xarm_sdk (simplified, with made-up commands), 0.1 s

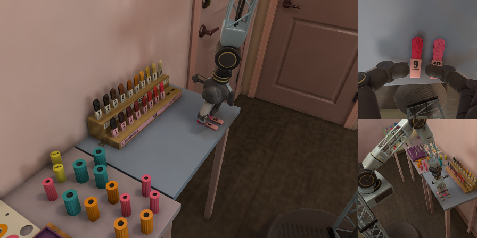R 603 -161 839, 11 -8 -99, -40 -92 3, 24, tips 0 -25 158, 30 125 157, 0 23 160, -30 125 157. Camera 582 703 1464, 13 -79 -60, -98 -19 5
arm.set_servo_cartesian([603.0, -161.4, 839.4, 178.0, -7.6, -23.1])
arm.set_gripper_position(135)
arm.move_thumb(0.0, -24.9, 157.5)
arm.move_index(30.3, 124.6, 157.1)
arm.move_middle(0.0, 22.6, 159.9)
arm.move_ring(-30.3, 124.6, 157.1)

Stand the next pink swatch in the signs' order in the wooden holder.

arm.set_servo_cartesian([604.9, -161.0, 834.2, 177.8, 0.9, -24.1])
arm.set_gripper_position(134)
arm.move_thumb(0.0, -25.3, 157.5)
arm.move_index(30.3, 123.9, 157.0)
arm.move_middle(0.0, 22.3, 160.6)
arm.move_ring(-30.3, 124.8, 156.6)
